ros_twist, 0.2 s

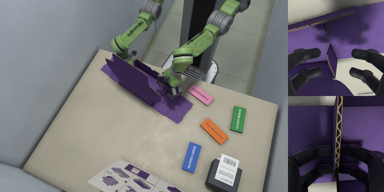R 552 -165 7, 4 5 -100, 12 99 5, 0, tips 18 -10 130, 18 5 129, -18 8 129, -18 -8 128. L 566 98 97, 19 -17 -97, 39 91 -9, 48, tips 19 32 130, 18 -32 131, -18 -32 131, -18 32 130. Base. Camera 1049 354 1080, -35 -30 -88, -54 84 -7

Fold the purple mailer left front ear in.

right_twist: {linear: {x: 0.000, y: 0.000, z: 0.000}, angular: {x: 0.00, y: 0.00, z: 0.00}}
right_gripper: {position: 0.000}
right_thumb: {thumb_x: 0.000, thumb_y: 0.000, thumb_z: 0.000}
right_index: {index_x: 0.000, index_y: 0.000, index_z: 0.000}
right_middle: {middle_x: 0.000, middle_y: 0.000, middle_z: 0.000}
right_ring: {ring_x: 0.000, ring_y: 0.000, ring_z: 0.000}
left_twist: {linear: {x: -0.069, y: 0.025, z: 0.040}, angular: {x: -0.21, y: 0.17, z: 1.28}}
left_gripper: {position: 0.048}
left_thumb: {thumb_x: 0.000, thumb_y: 0.000, thumb_z: 0.000}
left_index: {index_x: 0.000, index_y: 0.000, index_z: 0.000}
left_middle: {middle_x: 0.000, middle_y: 0.000, middle_z: 0.000}
left_ring: {ring_x: 0.000, ring_y: 0.000, ring_z: 0.000}
cmd_vel: {linear: {x: 0.000, y: 0.000}, angular: {z: 0.00}}
